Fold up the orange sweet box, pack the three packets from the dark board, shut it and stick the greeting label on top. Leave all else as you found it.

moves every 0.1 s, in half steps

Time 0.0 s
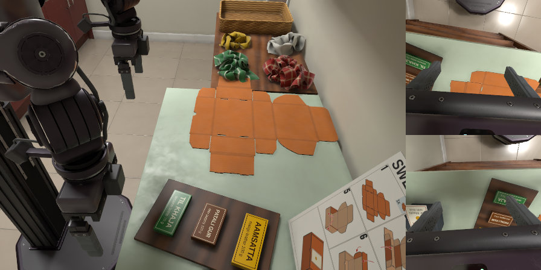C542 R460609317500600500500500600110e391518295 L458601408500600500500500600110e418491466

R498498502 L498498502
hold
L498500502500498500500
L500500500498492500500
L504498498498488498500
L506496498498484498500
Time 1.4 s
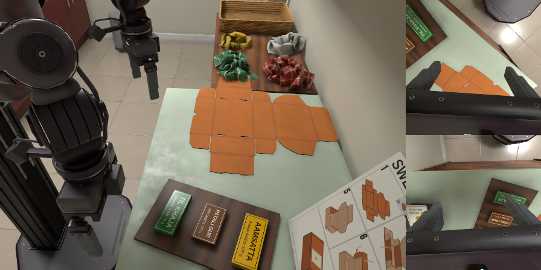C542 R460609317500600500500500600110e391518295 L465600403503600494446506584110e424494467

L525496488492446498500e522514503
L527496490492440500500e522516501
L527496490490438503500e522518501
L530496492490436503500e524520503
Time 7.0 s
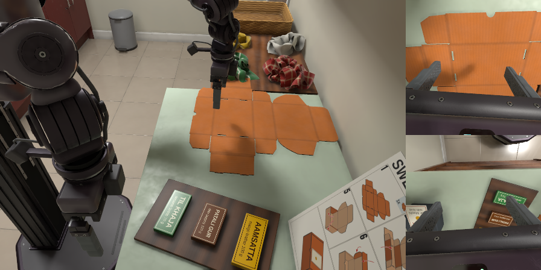C542 R460609317500600500500500600110e391518295 L514632439500600500521500598110e455546482

R494502496504504498500
R494504494506506498500
R494506492508506498500
R492512494510506497500
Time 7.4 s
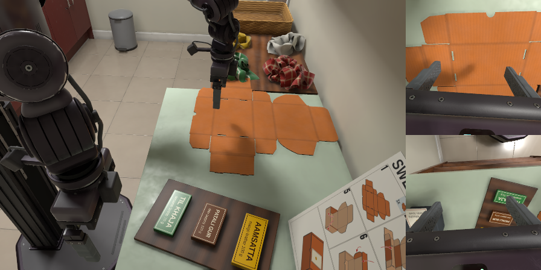C542 R459610315502600505504495600110e388522292 L514632439500600500521500598110e455546482

R492514496512506495500
R494516498514506495500
R494520504516506495500
R495526512516506495500e489546485
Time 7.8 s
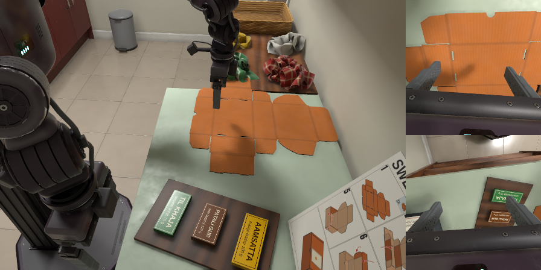C542 R458615315505599516508484598110e383530289 L514632439500600500521500598110e455546482

R497530520518504497500e491552483
R500532530520502497500e499560484
R504534540522498495500e499566484
R507534552522494495500e509574487
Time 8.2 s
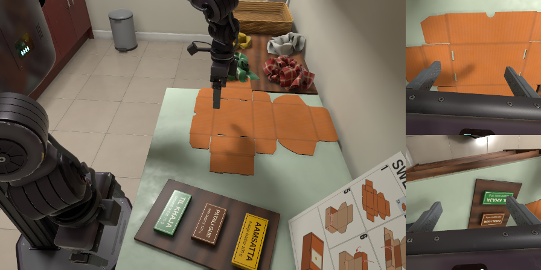C542 R459621320508596528510471595110e381542285 L514632439500600500521500598110e455546482

R510532566522492497500e521576491
R515532577522488497500e532578494
R519528585522484495500e538580500
R519522593520480495500e548568503
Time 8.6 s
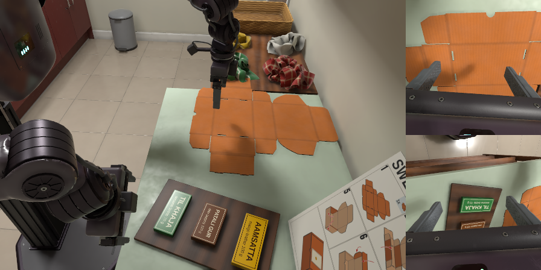C542 R463630337507588547500453588110e386558284 L514632439500600500521500598110e455546482

R520516601516476495500e561560512
R521510617514470493500e577554518
R517508613510470493500e577536521
R512504601506470494500e576526526
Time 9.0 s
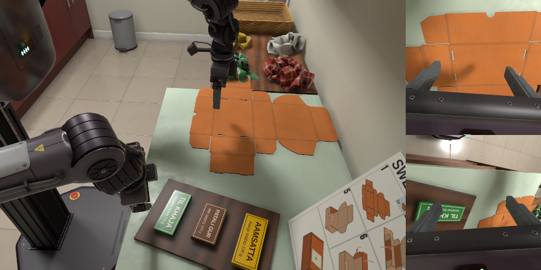C542 R467633359500583556480445581110e400568287 L514632439500600500521500598110e455546482

R508500596502466492500e582514531
R503500590497464490500e582502535
R503498580493466490500e582490539
R500498568489468491500e579476541
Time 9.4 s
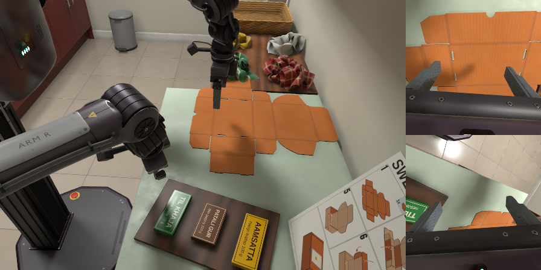C542 R469633379491584554456448573110e418568295 L514632439500600500521500598110e455546482

R499500556487466489500e573470544
R500500542483468487500e569462546
R502502530479472487500e559458547
R505502518479474487500e553448545
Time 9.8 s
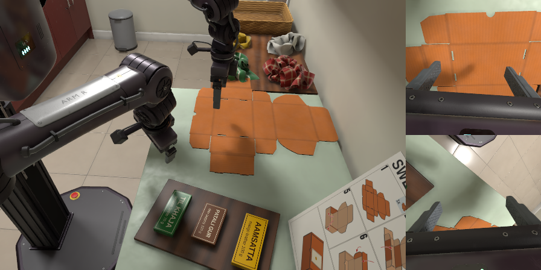C542 R470634389487591540435462566110e432560304 L514632439500600500521500598110e455546482

R508500508477474487500e547446545
R512498499477478487500e539448548
R514498491477482487500e531450544
R517496485477484489500e524450539
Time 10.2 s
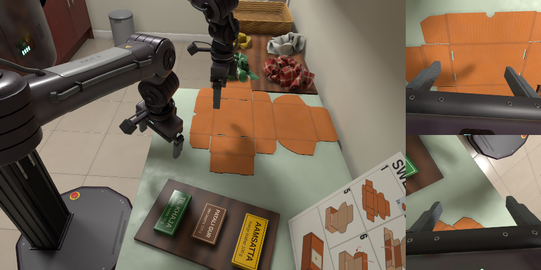C542 R472634389490597524423477559110e440548313 L514632440500600500521500598110e455546482

R517494481479486489500e520456541
R517492481481488489500e514460533
R517492481483490491500e510464527
R515492481486492493500e508470526
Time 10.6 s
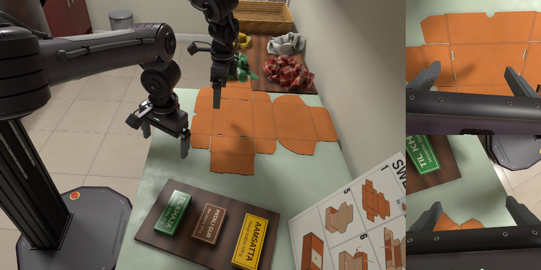C542 R477633384496600507415493552110e443539320 L514632440500600500521500598110e455546482

R511492485488494495500e507478522
R507494490492496494500e505484518
R502496494496498496500
R498498498
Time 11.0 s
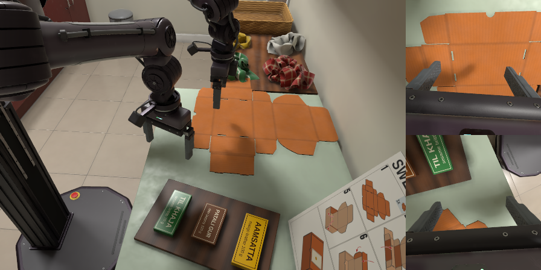C542 R479632382500600500413500550110e443535323 L514632440500600500521500598110e455546482

hold
hold
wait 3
R496496502
hold
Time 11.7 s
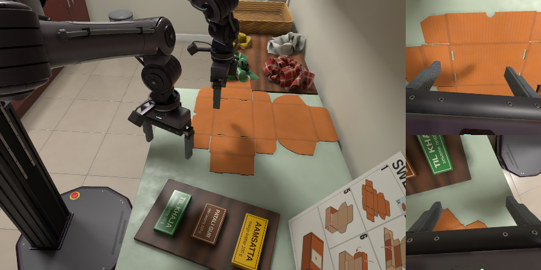C542 R479632382500600500413500550110e443535323 L514632440500600500521500598110e455546482

hold
hold
B502501501
B509503507
R498500502 B519507516
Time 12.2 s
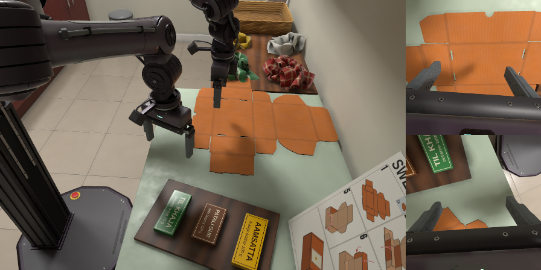C542 R480631383500600501413500549110e445535324 L515631441500600500520500598110e456546483

R502502504 B528511523
B534513526
B534513527
B529511524
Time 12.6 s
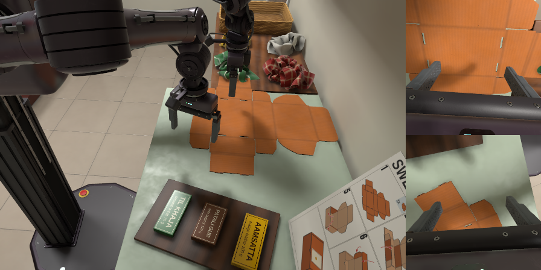C542 R495632396500600500410500543110e466535336 L526632456500600500513500599110e464546495

B520508517
B509503507
hold
hold
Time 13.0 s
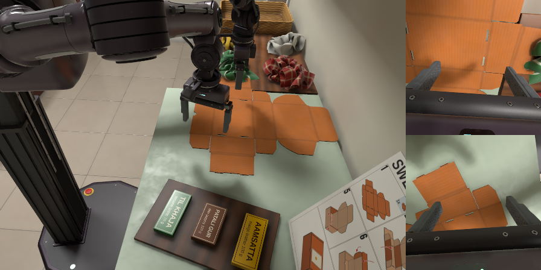C542 R503632405500600500408500539110e474534341 L531632466500600499509501600110e467546501

hold
hold
hold
hold
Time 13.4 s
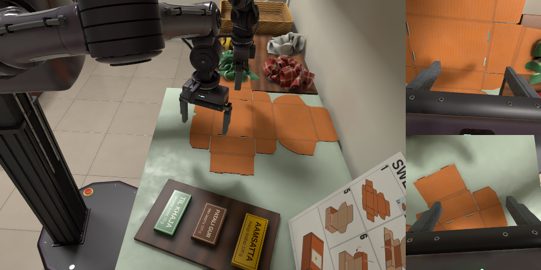C542 R502632404500600500408500539110e473535341 L531632465500600500509500600110e467546500

hold
hold
hold
R498516500500500500460 L496532500500500500475e503510490
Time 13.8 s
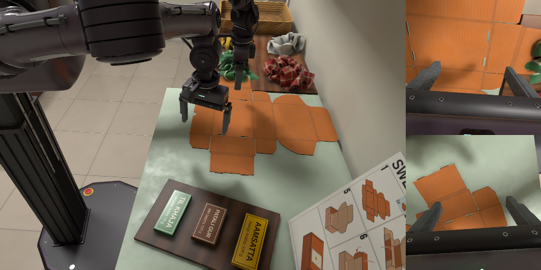C542 R502632404500600500408500539110e473535341 L531632465500600500509500600110e467546500

R496536502500500500460 L496568502e507526484
R496542502500500500460 L494580502e507540488
R496540500500500500460 L494576500e507544490
R496540500500500500460 L494572500
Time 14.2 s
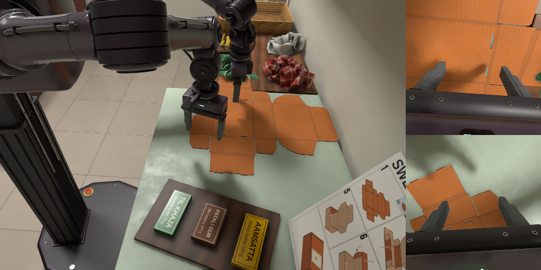C542 R502639404500600500408500539085e475539342 L530646465499600500509500600093e468553499

R494540502500502498460 L494564502
R494538500500502498460 L494542502
R496536500500500500460 L496524500
R496522500500500500466 L496514500
